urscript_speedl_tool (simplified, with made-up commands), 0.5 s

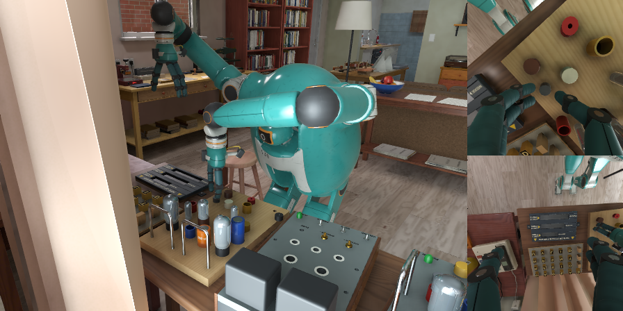R -218 198 1118, 0 100 0, 75 0 -66, 126, tips 0 -75 146, 12 74 147, -12 74 147. L -48 461 902, -1 100 3, 20 3 -98, 30, tips 0 24 145, 12 -23 146, -12 -23 147. Base. Camera 520, 0 36 93, 100 -1 0

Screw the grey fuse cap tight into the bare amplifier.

right: speedl(in_tool([0.000, 0.000, 0.000, 0.00, 0.00, 0.00]), a=5)
right: rq_move(0)
right: set_thumb([0.000, 0.000, 0.000])
right: set_index([0.000, 0.000, 0.000])
right: set_middle([0.000, 0.000, 0.000])
left: speedl(in_tool([0.000, 0.004, 0.038, 0.01, 0.01, 0.01]), a=5)
left: rq_move(196)
left: set_thumb([0.000, 0.000, 0.000])
left: set_index([0.000, 0.000, 0.000])
left: set_middle([0.000, 0.000, 0.000])
set_base([0.000, 0.000, 0.000])
